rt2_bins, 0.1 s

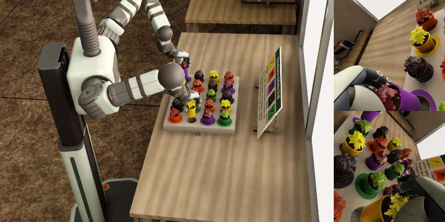R 415 38 102, 0 0 -100, 67 75 0, 38, tips 12 14 104, 17 65 105, 3 65 105, -11 60 102. L 406 337 104, 1 1 -100, -76 -65 -1, 38, tips 12 -13 105, 18 -64 105, 3 -64 105, -11 -58 102. Base. Camera 356 -1461 1370, -2 76 -65, 100 -4 -8

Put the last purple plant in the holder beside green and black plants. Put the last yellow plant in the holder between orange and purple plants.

0 128 128 119 128 128 128 182 128 128 128 128 128 128 128 128 128 128 128 128 128 128 119 128 128 128 179 128 128 128 128 128 128 128 128 128 128 128 128 128 128 128
